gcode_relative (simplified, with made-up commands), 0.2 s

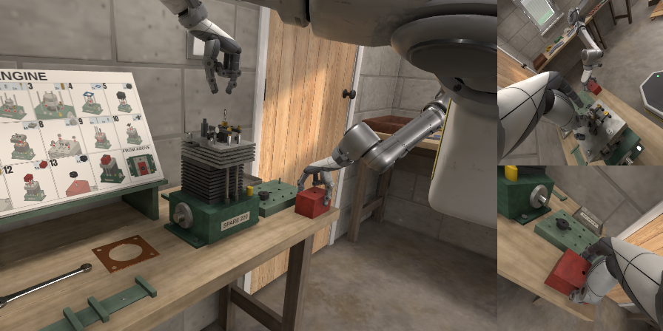R 511 -318 44, 0 0 -100, 100 0 0, 58, tips 13 14 134, 26 88 135, 7 88 135, -11 47 60. L 612 -12 371, -1 0 -100, 27 96 0, 9, tips 16 -33 134, 17 -68 135, 7 -47 80, -11 -44 72. Base. Camera 42 512 422, 64 -71 -29, -73 -68 6

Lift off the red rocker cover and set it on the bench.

T1 G91 G1 X-0.2 Y0.1 Z-2.0 A0.0 B0.0 C0.0 S43.6
T2 G91 G1 X0.8 Y-12.9 Z1.1 A0.0 B-0.4 C-4.4 S8.9
